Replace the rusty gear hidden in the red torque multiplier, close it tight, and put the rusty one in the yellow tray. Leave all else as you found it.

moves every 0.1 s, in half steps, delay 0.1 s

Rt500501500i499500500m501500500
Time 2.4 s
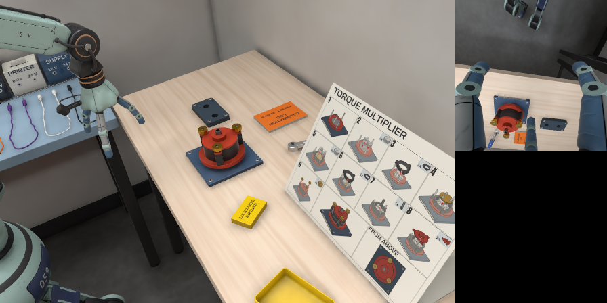C538 R401652472499600500490500600142t500418647i571541647m429541647e343552420

Rt500512500i490494500m510494500
hold
R500500500501500497500t500510499i491495499m509495499
Rt500507499i491495499m509495499
Rt500506500i490495500m510495500
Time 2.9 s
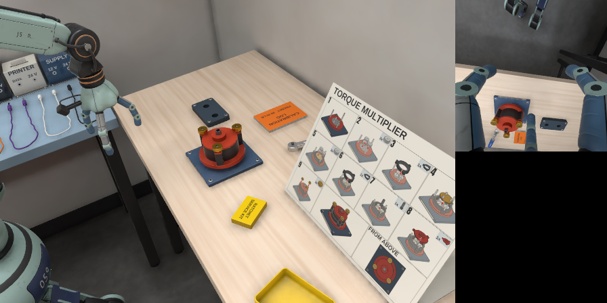C538 R401652472500600500490500600123t500430647i560535647m440535647e343552420

Rt500505500i490494500m510494500
Rt500506500i489494500m511494500
Rt500507500i490494500m510494500
Rt500508500i490494500m510494500
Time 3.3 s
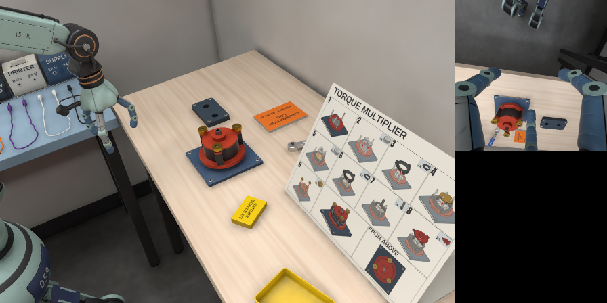C538 R401652472500600500490500600100t500438646i548528647m452528647e342552420

Rt500509500i490494500m510494500 B503501504
Rt500509500i490494500m510494500 B512503516
Rt500509500i490494500m510494500 B523506533
Rt500511500i490494500m510494500 B534509548
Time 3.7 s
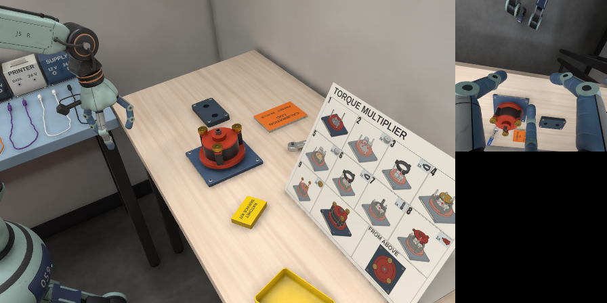C538 R401652474501600500488500599074t500448646i536521647m464521647e344552421

Rt500512500i489494500m510494500 B543512559
Rt500512500i494497500m506497500 B547513564
Rt500512500i495497500m505497500 B547514566
Rt500512500i497498500m503498500 B543513561
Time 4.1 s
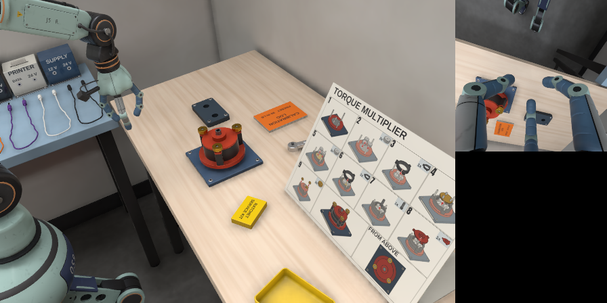C538 R408652492501600500472500596048t500462647i525515647m475515647e360552429

Rt500510497i485491494m515491494 B537511552
Rt500504500i499499500m501499500 B528507539
Rt500512496i485491493m515491493 B516504524
Rt500500502i506503503m494503503
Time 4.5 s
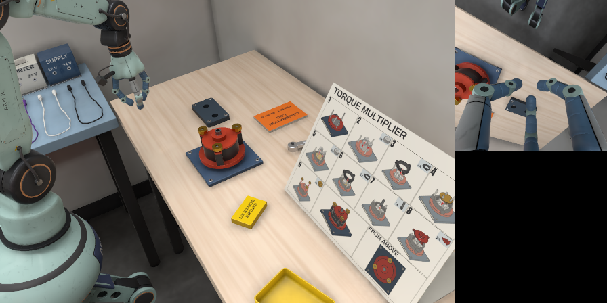C538 R412653510500600500457500590025t500475645i516509644m484509644e374552440

R493498497500500500500
Rt500494502
Ri504503501m496503501
hold
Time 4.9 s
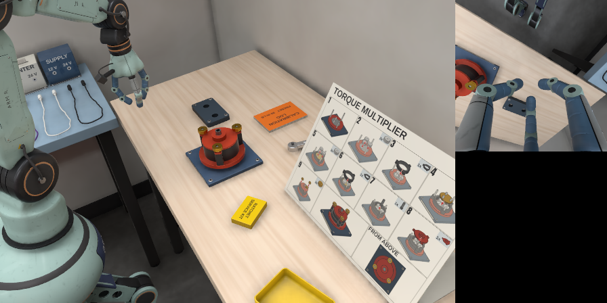C538 R411652511500600500455500589032t500475647i520511647m479511647e375552441

hold
hold
hold
R506490499500508500500
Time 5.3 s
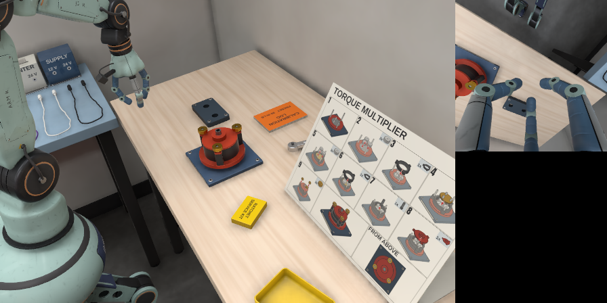C538 R411652511500600500455500589035t500474646i522513647m478513647e375552441

R517478497500520500500
R545474489500536500500
R573476481500554500500
R594484478500566500500
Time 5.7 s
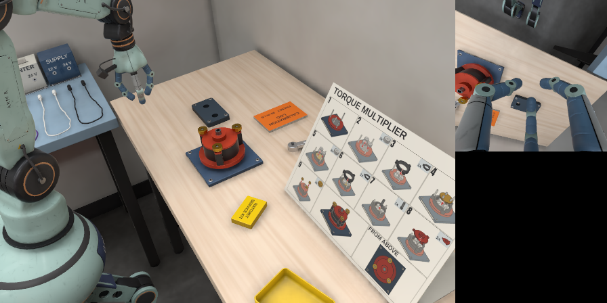C538 R416649510500600500470500595035t500474646i522513647m478513647e375552441

R606492475500572500500
R614498472499576498500
R614502472499576498500
R615504474499578498500
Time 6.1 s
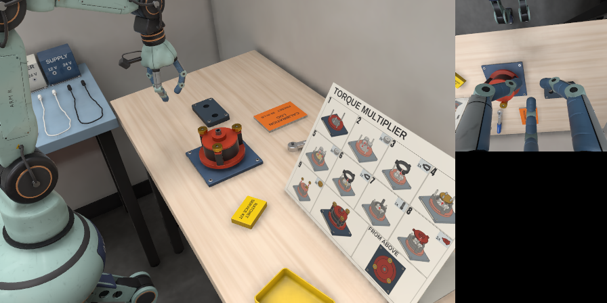C538 R438646505499600500522500598035t500474646i522513647m478513647e381554447

R613506473499576498500
R614510472501578497500
R613514473501576497500
R603522477499570498500
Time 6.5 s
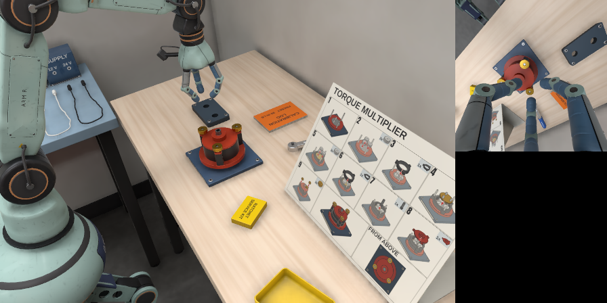C538 R463647499499600500572501569035t500474646i522513647m478513647e394559453

R585530481499560498500
R554530488501544497500
R525526494501528497500
R508514498
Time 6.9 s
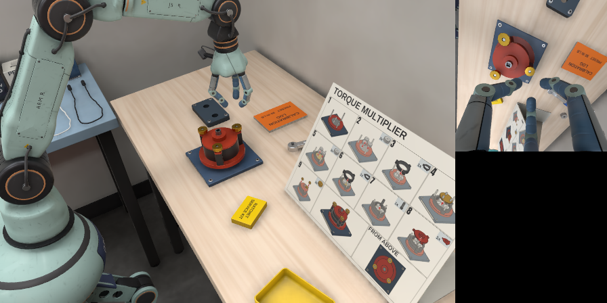C538 R481653495499600500595501531035t500474646i522513647m478513647e407566457

R503506501499504498500
hold
hold
R489510502500498500500
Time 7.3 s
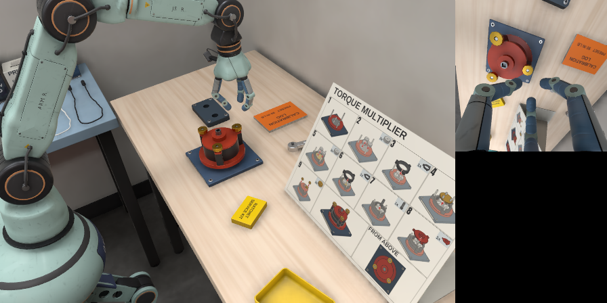C538 R482655495500600500597500525035t500474646i522513647m478513647e408567457

R482524502500496500500
R484544500
R490558499
R496564500
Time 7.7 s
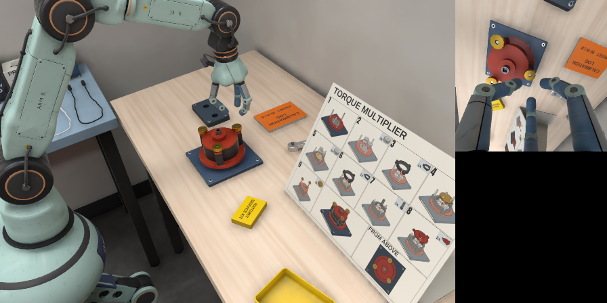C538 R480660495500600500596500527035t500474646i522513647m478513647e407567457

R498556501
R500540500502498499500
R500522500t500505500i496497500m504497500
R499510498
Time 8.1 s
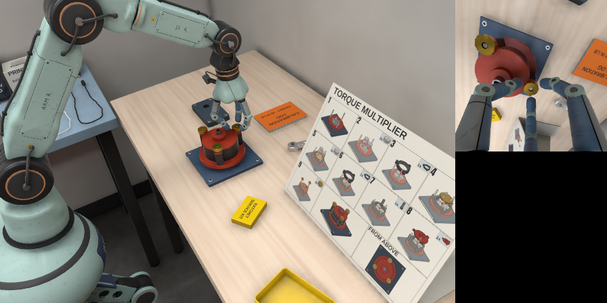C538 R479672495500600500596500528035t500474646i522513647m478513647e410569459

Ri496497500m504497500
R500500500t500505500i495497500m505497500
Ri495497500m500500499
Rt500505500i499500499m500500499
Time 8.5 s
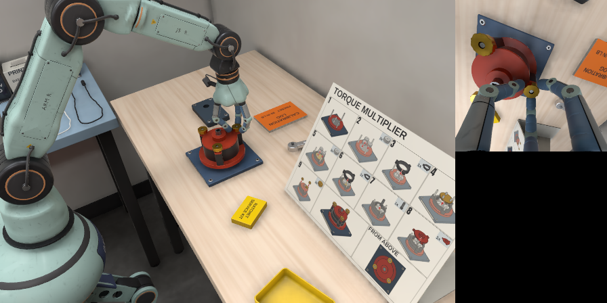C538 R479673495500600500596500528025t500480646i518510647m481511647e411569459

Rt500507496i489494494m513493494
R500500500500492500500t500514492i481489488m522488488
R502500499500452500500t500515492i479487487m524486487
R500498500498408501500m522488488
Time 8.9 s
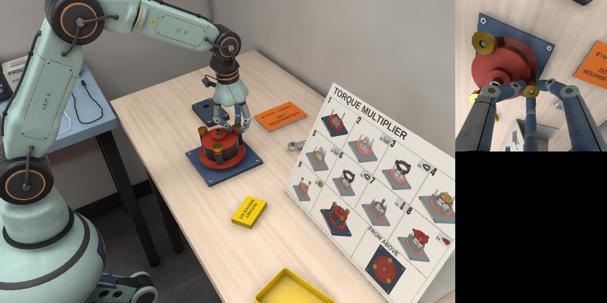C538 R479673495500600500594500535021t500482646i516509646m482510646e411569459

R500498500497388499500t500516492i478487487m523488487
R500498500499382498500t500518490i475486484m526486484
R500498500500382500500t500521489i473485482m528485482
R501498502498382501500t500522488i472485481m529484480
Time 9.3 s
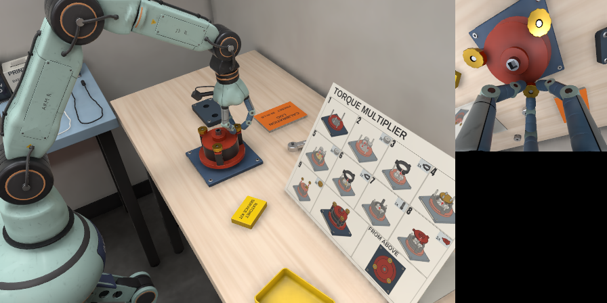C538 R479673495501600500537499593021t500482646i516509646m483509646e411569459

R501498502497382499500
R501498502499382498500m529485481
R499498503500380500500
R499498503498380501500
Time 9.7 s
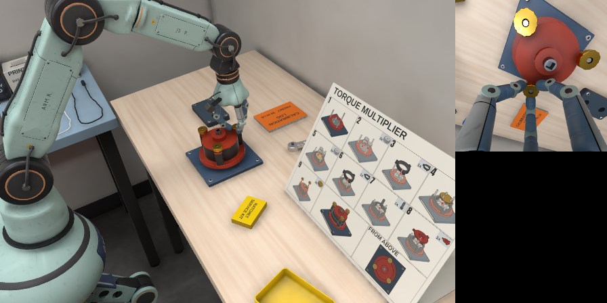C538 R479673495500600500450500587021t500482646i515509646m483509646e411569459

R499498503498384501500
R499498503500382500500
R499498503499382498500
R498498501499390498500t500517491i478488487m522488487
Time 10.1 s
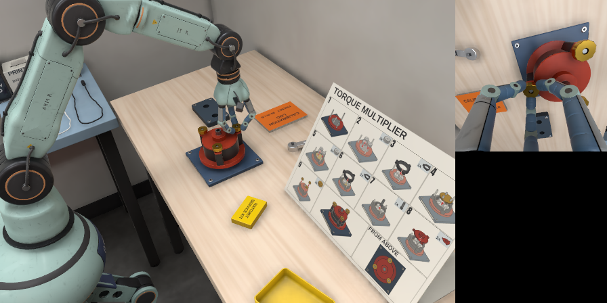C538 R479673495500600500401500516021t500482646i516509646m483509646e411570459

R497498502500430500500t500506498i492496497m508496497
R497498502500484500500t500499500i501501500m499500500
R499498503500546500500t500497500i502502500m497501500
R499498503500596500500t500496499i503503499m496502499
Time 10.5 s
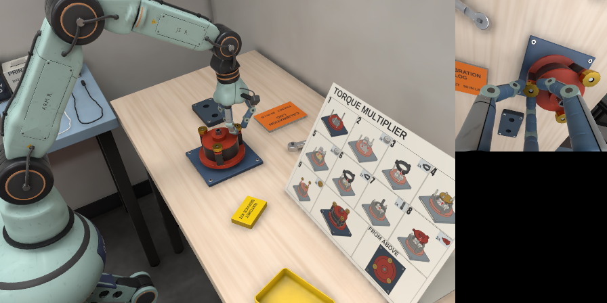C538 R479673495500600500402501481024t500480647i518509647m483510647e411569459

R500498500500614500500t500495500i503504500m495503500
R500498500503618501500t500495500i503503499m497502500
R500498500503620501500t500498500i502502500
R500500500500618500500
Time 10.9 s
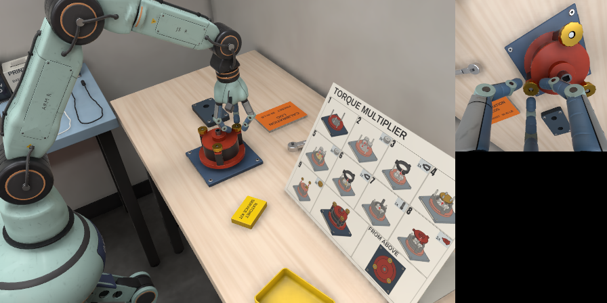C538 R479673495500600501421500562034t500474646i522513646m478512646e411569459

R500500500500618500500
R500500500502620499500
R500500500503620501500
R500500500501618502500
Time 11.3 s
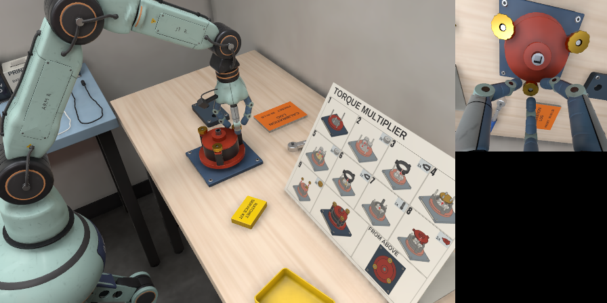C538 R479672495501600500499500600035t500474646i522513646m478512646e410569459

R500500500501620502500
R500500500502618499500
R500500500502618499500
R500500500500618500500
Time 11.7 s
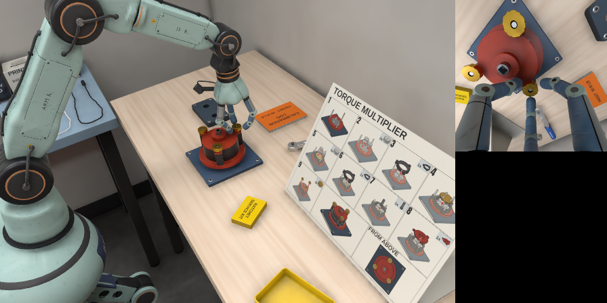C538 R479672495501600500578499563035t500474646i522513646m478512646e411569459

R500500500501618502500
R500500500503616501500
R500500500502618499500
R500500500500618500500
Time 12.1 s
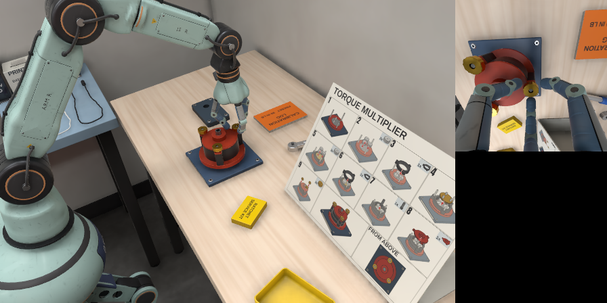C538 R479672495500600500598500479035t500474646i522513646m478512646e411570459

R500500500500618500500
R500500500502620499500
R500500500502616499500
R500500500502618499500
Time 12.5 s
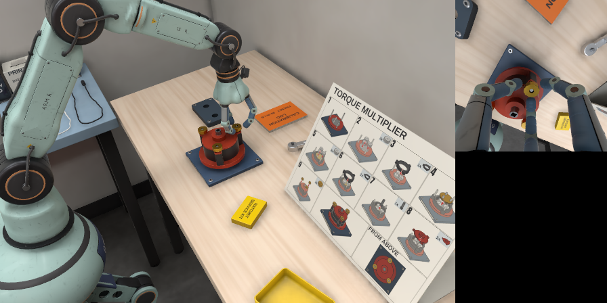C538 R479672495500600500545500410035t500474646i522513646m478512646e411569459

R500502500500620500500
R499502498501618502500
R499502498502616499500
R499502498502612499500t500504500i496498500m503498500
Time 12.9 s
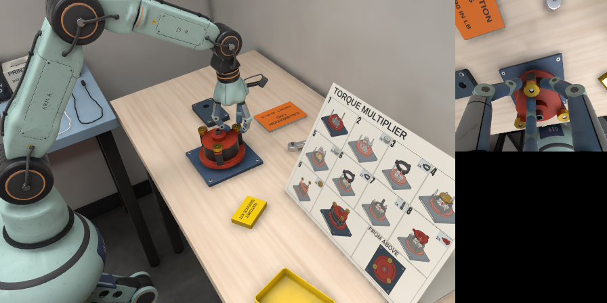C538 R479673495500600500458500409035t500474646i522513646m478512646e411570459

R498502501500568500500
Rt500504500i496498500m503498500
R500500500500502500500t500504500i496497500m504498500
Rt500504500i496497500
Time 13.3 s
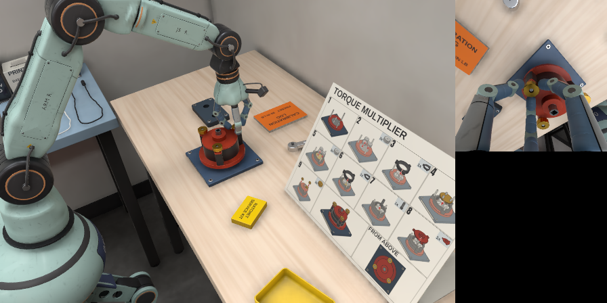C538 R479673495500600500425500434027t500479646i519511646m481510646e411570459

Rt500499500i501500500m504498500
Rt500501500i499499500m500501500
R500500500500492500500t500509496i488493494m510494495
R500500500500452500500t500517492i479488488m518490489
R500500500500406500500t500517492i478487487m520489488
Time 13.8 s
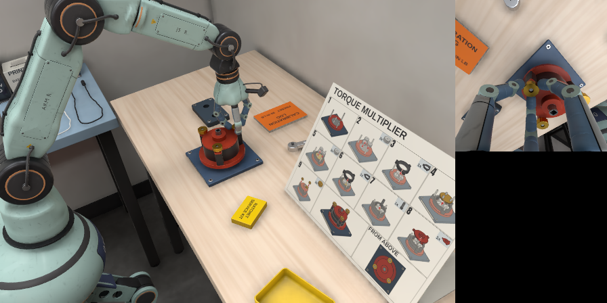C538 R479673495500600500426500433024t500480646i517510647m484509646e411569459

R501500502498384501500t500517492i479486487m521489488
R501498502497382499500t500519490i477484484m523488485
R500498500500384500500t500521489i474483482m526486483
R500500500500382500500t500521488i473482480m527485481
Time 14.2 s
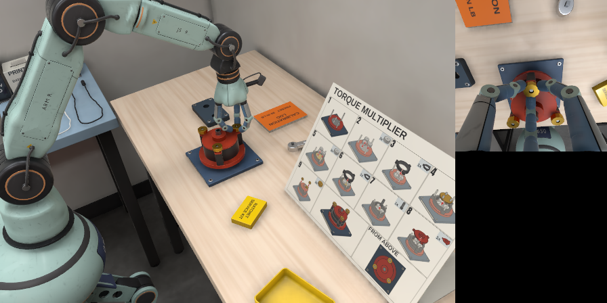C538 R479673495500600500495500400021t500482646i516511646m484509646e411570459

R500500500500382500500i473482481
R498498501500380500500
R499498503497380499500
R501498502497382499500
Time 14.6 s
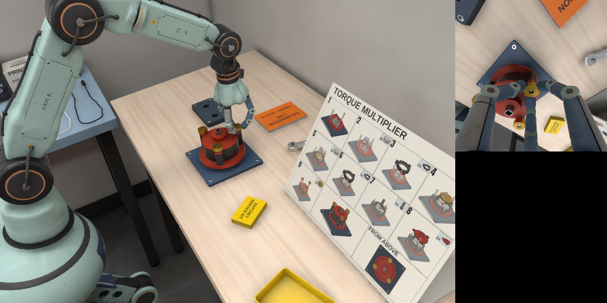C538 R479673495500600500575500434021t500482645i515511646m484509646e411569459

R500498500500380500500
R498498501500382500500t500521489i475481481m528486481
R498498501498380501500
R499498503498380501500
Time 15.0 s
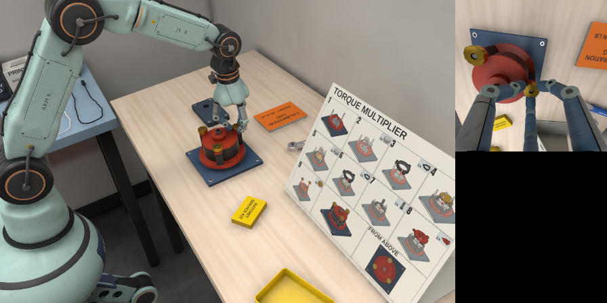C538 R479673495501600500599499517021t500482645i515511646m484508646e411569459

R499498503498382501500
R498498501499382498500
R498498501499380498500
R498498501498380501500
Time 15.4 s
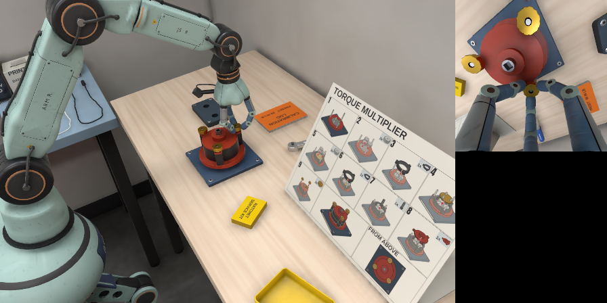C538 R479673495500600500548500588021t500482646i515510646m484508646e411569459

R498498501498382501500
R498498501498380501500
R498498501499382498500
R498498501499382498500
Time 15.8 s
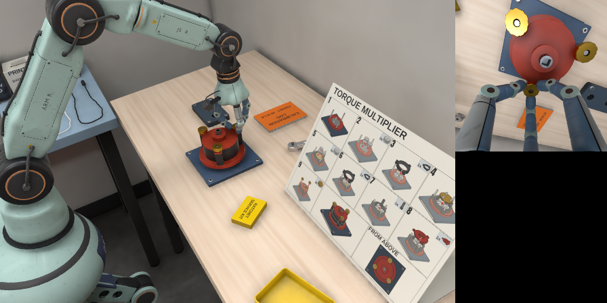C538 R479673495500600500460500592021t500481646i516510646m484508646e411570459

R498498501498382501500
R498500501498382501500
R500500500500382500500
R499498498500388500500t500517492i480486487m521490488
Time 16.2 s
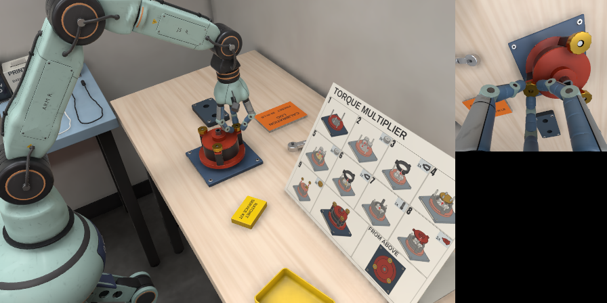C538 R479673495500600500404500527020t500481646i516510646m485508645e411570459

R500498500499430498500t500506498i493495497m508496497
R500500500500484500500t500499500i501501500m499500500
R500498500500546500500t500497500i502501500m497501500
R500498500500594500500t500496499i503502499m496502499
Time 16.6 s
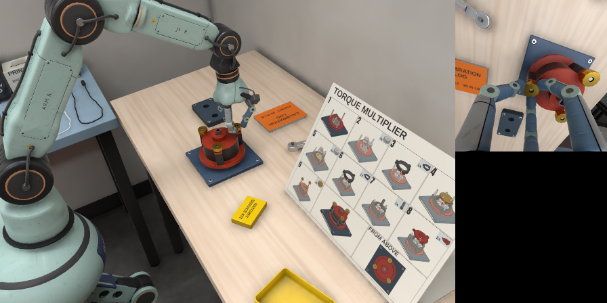C538 R479673495500600500403500476023t500480647i517510647m484509646e411569459

R501496502502616499500
R501498502502618499500t500498500
R502500499501618502500i502501501m498501501
R500500500501618502500t500499501m498501501
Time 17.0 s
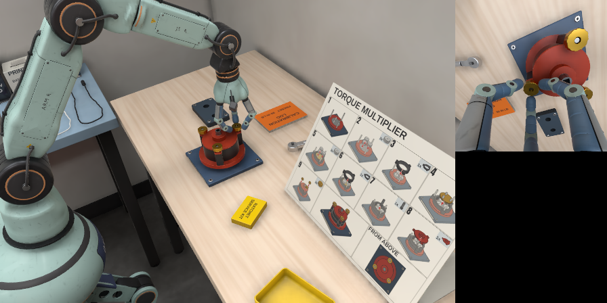C538 R479672495501600500415501552030t500476646i520512646m480511645e410569459

R500500500502618499500m498501501
R500500500502618499500t500499500i501500500
R500500500501618502500
R500500500501618502500m499501500
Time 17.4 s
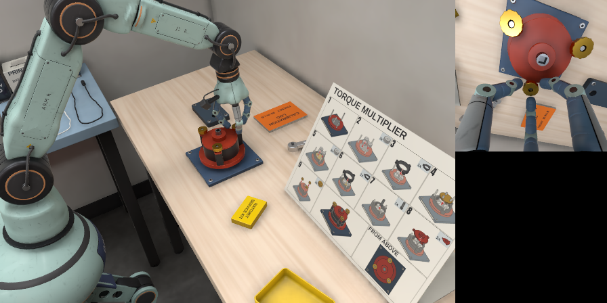C538 R479672495501600500488500599033t500475647i522513647m479512646e410569459

R500500500500620500500
R500500500502618499500
R500500500502616499500
R500500500502620499500
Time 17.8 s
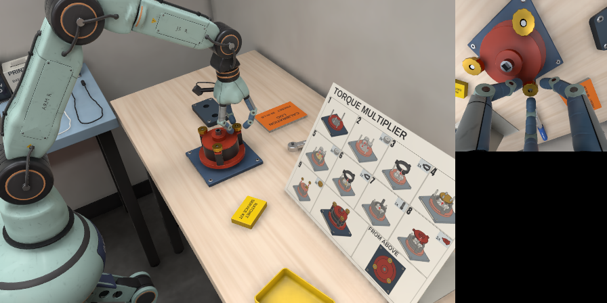C538 R479672495500600500570500572035t500475646i522513647m478513646e411569459

R500500500501618502500
R500500500501616502500
R502500499502618499500
R500500500502620499500
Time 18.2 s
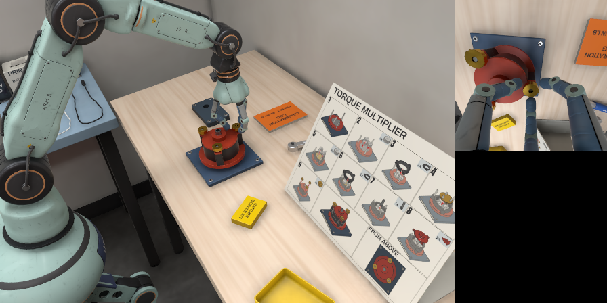C538 R479672495500600500600500490035t500475646i522513647m478513646e411570459

R500500500502618499500
R500500500500616500500
R500500500500618500500
R500500500502618499500
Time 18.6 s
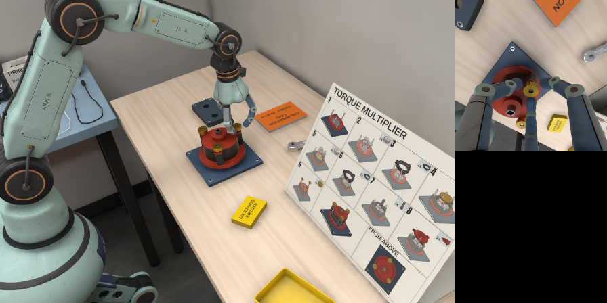C538 R479672495500600500554500416035t500475646i522513647m478513646e411570459

R500500500502618499500
R499502498502618499500
R497504499502618499500
R497502499501612502500t500504500i496498500m504498500
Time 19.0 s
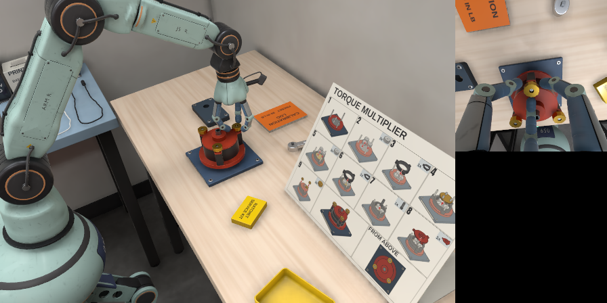C538 R479672495501600500469500405035t500475646i522513647m478513646e411569459

R500500500501568502500
Rt500504500i496498500
Rt500504500i496498500m504498500
Rt500504500i496497500
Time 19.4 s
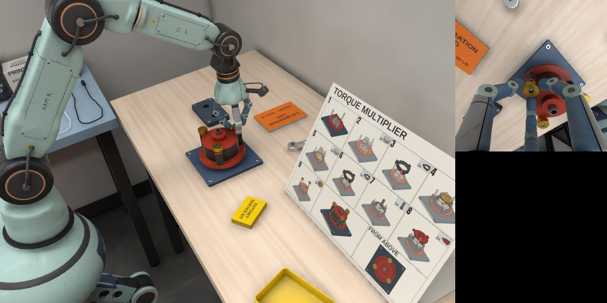C538 R479673495500600500424500434027t500478646i519511647m481511646e411569459

Rt500499500i500500499m504498500
Rt500504498i494497497m504497498
R498502501500492500500t500513494i483490491m515491492
R500500500499452498500t500517492i478487488m520488488
R500500500499406498500m519489489
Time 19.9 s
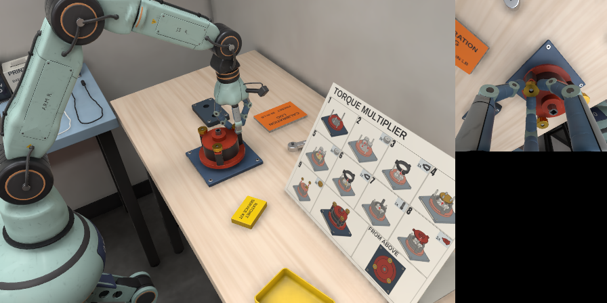C538 R479673495500600500426500432022t500481646i517510646m484509646e411570459

R498500501498386501500t500518491i478486486m522489486
R500498500498384501500t500520490i475484483m524487484
R500500500500382500500t500522488i473483481m527486482
R500500500500382500500
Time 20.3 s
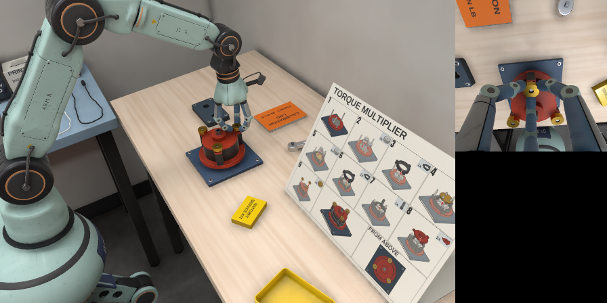C538 R479673495500600500496500400021t500482646i516510646m484509646e411570459

R500498500498382501500
R500498500498380501500
R498500501500382500500
R498498501500380500500
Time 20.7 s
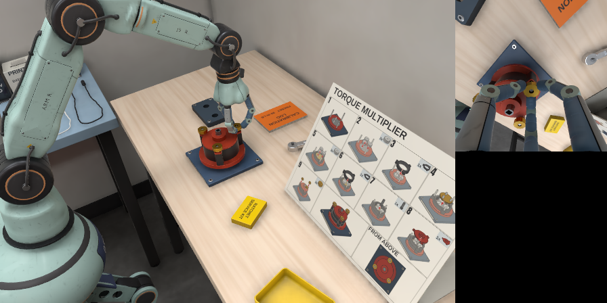C538 R479673495500600500575500434021t500482646i516510646m484509646e411570459

R501498502499380498500
R501500502499380498500
R498498501498384501500
R499498503498382501500
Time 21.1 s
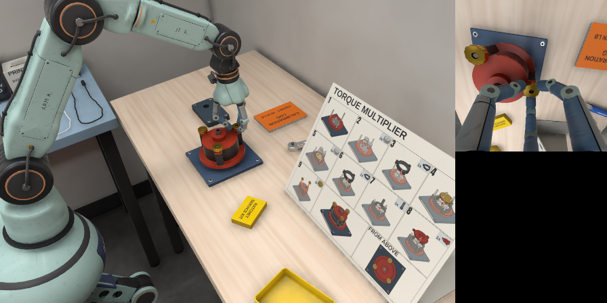C538 R479673495501600500598499518021t500482645i516510646m484509646e410569459

R499500503498382501500
R498498501500380500500i474482481m528486481
R498498501500382500500
R498500501497382499500
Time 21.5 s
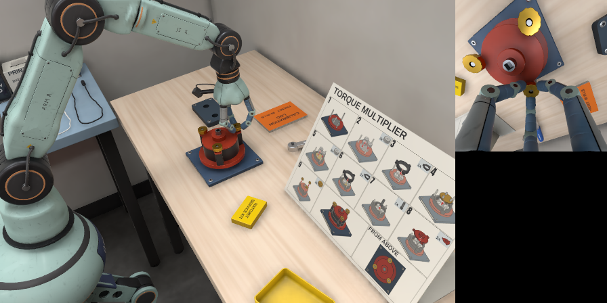C538 R479673495500600500547500588021t500482645i515510646m484509646e411569459

R498500501497384499500
R498498501498380501500
R498498501500380500500
R498500501500380500500
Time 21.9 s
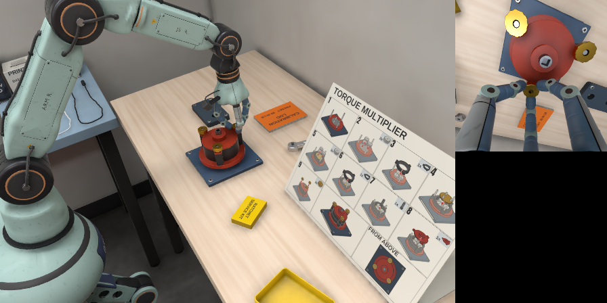C538 R479673495500600500461500592020t500482646i515510646m484509646e411569459

R498498501497384499500
R498498501497382499500
R498500501500382500500i474482481m528487481
R498498501500388500500t500516492i480486487m522490487
